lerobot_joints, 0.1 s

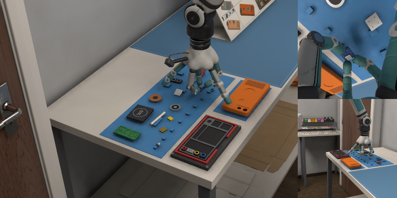R joints -9 52 98 0 30 88, 593 86 34, 0 0 -100, 19 -98 0, 25, tips 0 -20 133, 107 -35 134, 12 17 133, -12 17 133, -110 -36 132. Torso joints 818. Base. Camera -211 1068 874, 60 -57 -57, -72 -69 -6
{"j1.pos": -9.1, "j2.pos": 52.2, "j3.pos": 98.0, "j4.pos": 0.2, "j5.pos": 29.8, "j6.pos": 88.1, "grip.pos": 16, "thumb_x.pos": 0.0, "thumb_y.pos": -20.4, "thumb_z.pos": 133.0, "index_x.pos": 107.0, "index_y.pos": -34.7, "index_z.pos": 134.3, "middle_x.pos": 12.0, "middle_y.pos": 16.8, "middle_z.pos": 133.1, "ring_x.pos": -12.2, "ring_y.pos": 16.6, "ring_z.pos": 132.5, "little_x.pos": -109.8, "little_y.pos": -35.6, "little_z.pos": 132.1, "t1.pos": 818.1, "forward.pos": 0.0, "left.pos": 0.0, "turn_left.pos": 0.0}

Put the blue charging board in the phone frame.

{"j1.pos": -13.5, "j2.pos": 48.4, "j3.pos": 106.4, "j4.pos": 0.7, "j5.pos": 25.5, "j6.pos": 92.2, "grip.pos": 14, "thumb_x.pos": 0.0, "thumb_y.pos": -19.2, "thumb_z.pos": 132.1, "index_x.pos": 106.8, "index_y.pos": -34.6, "index_z.pos": 134.4, "middle_x.pos": 11.2, "middle_y.pos": 15.9, "middle_z.pos": 132.2, "ring_x.pos": -12.0, "ring_y.pos": 15.8, "ring_z.pos": 131.9, "little_x.pos": -109.7, "little_y.pos": -35.0, "little_z.pos": 132.3, "t1.pos": 818.1, "forward.pos": 0.0, "left.pos": 0.0, "turn_left.pos": 0.0}
